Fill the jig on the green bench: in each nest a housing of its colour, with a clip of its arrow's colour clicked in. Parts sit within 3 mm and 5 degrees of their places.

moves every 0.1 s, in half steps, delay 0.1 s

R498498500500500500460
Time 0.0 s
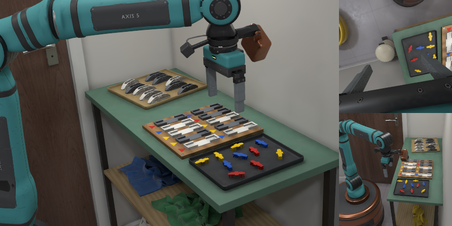C524 R520623540500600500457500590110

R496498504500500500460
R495500512500500500460
R489506525500498500460
R486510537500498500474
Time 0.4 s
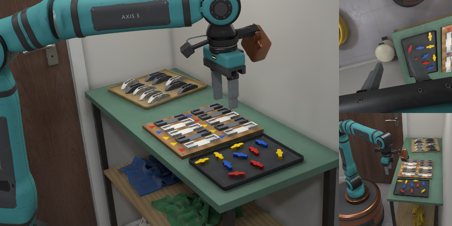C524 R520624541500600500457500590047

R482514551
R479518565500496500500
R476522577
R472526589500496500500
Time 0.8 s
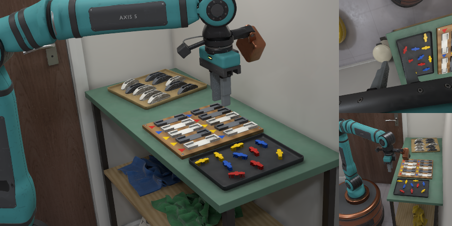C524 R517626549500600500455500589032

R469530600500496498500
R465532610500496498500
R464534618502494500500
R462536626502494500500
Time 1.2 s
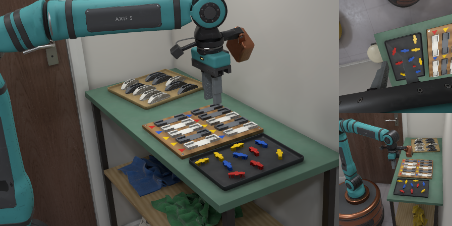C524 R513631565500600499453501588032

R460538634
R457540640502496500500
R455542646502494500500
R453544652502494500500
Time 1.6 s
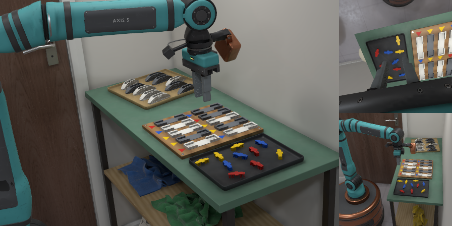C524 R507638585500600500451500587032

R453546656502494500500
R452548660502494500500
R452548662502494500500
R452548664502494500500
